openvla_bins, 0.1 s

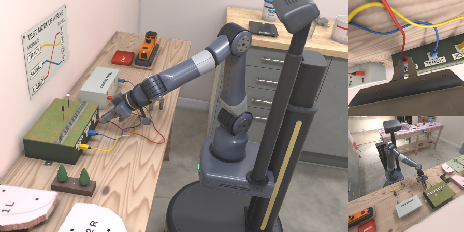R -244 9 1269, -80 45 41, -13 53 -84, 12. Base. Camera 771, 10 -84 -54

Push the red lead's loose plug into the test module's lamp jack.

125 127 128 128 128 128 0 128 128 128
